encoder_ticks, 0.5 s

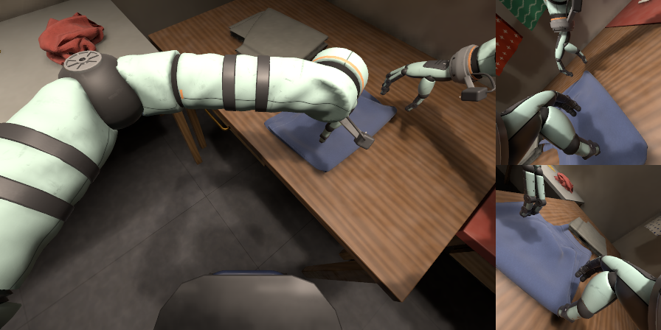R joints 47 73 -17 91 110 -78 4, 594 -364 842, 1 1 -100, 80 60 1, 55, tips 13 6 105, 18 73 105, 3 74 105. L joints 103 16 -74 88 76 -78 81, 501 -187 845, 2 -3 -100, -75 66 -3, 59, tips 13 -4 105, 17 -75 105, 3 -75 106. Torso joints 129. Base. Head 0 46. Camera 218 -2 1213, 46 0 -89, 0 -100 0
2581,2880,1856,3088,3295,1162,2095,55,13,6,105,18,73,105,3,74,105,3223,2235,1210,3054,2912,1156,2970,59,13,-4,105,17,-75,105,3,-75,106,129,0,0,2048,2048,2569

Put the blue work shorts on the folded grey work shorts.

2562,2878,1866,3099,3289,1180,2084,54,12,8,105,18,72,105,3,73,105,3249,2188,1177,3066,2893,1016,3272,57,13,-4,105,17,-74,105,3,-74,106,129,0,0,2048,2047,2567
